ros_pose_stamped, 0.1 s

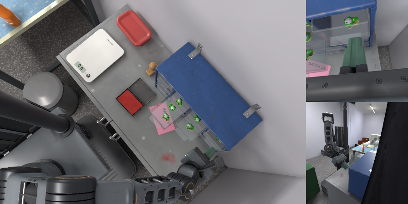R 355 507 34, 0 82 -57, 100 0 -1, 0. Camera 241 346 903, -16 14 -98, 64 76 0
pose: {position: {x: 0.3552, y: 0.5071, z: 0.0341}, orientation: {x: -0.627, y: -0.625, z: -0.327, w: 0.332}}
gripper: {position: 0.0000}

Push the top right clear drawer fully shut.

pose: {position: {x: 0.3551, y: 0.5243, z: 0.0340}, orientation: {x: -0.627, y: -0.624, z: -0.327, w: 0.332}}
gripper: {position: 0.0003}
